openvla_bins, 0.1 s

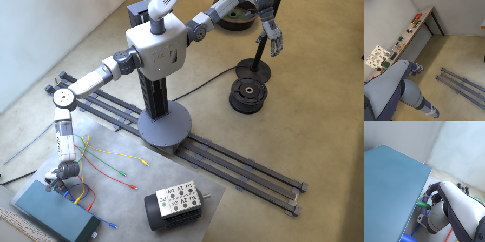R -617 322 1264, -13 73 68, -89 -39 25, 1, tips 19 35 106, 22 58 108, 6 45 63, -10 43 56, -22 42 51. L 421 -369 1289, 1 53 85, -55 -71 44, 96, tips 15 12 123, 21 -106 124, 4 -106 125, -13 -107 122, -28 -104 102. Base. Camera 1289, -1 -53 -85

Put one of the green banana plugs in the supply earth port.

128 128 128 128 128 128 0 128 128 128 128 128 128 128 128 128 128 128 128 128 128 128 128 128 128 128 128 128 255 128 128 128 128 128 128 128 128 128 128 128 128 128 128 128 128 128 128
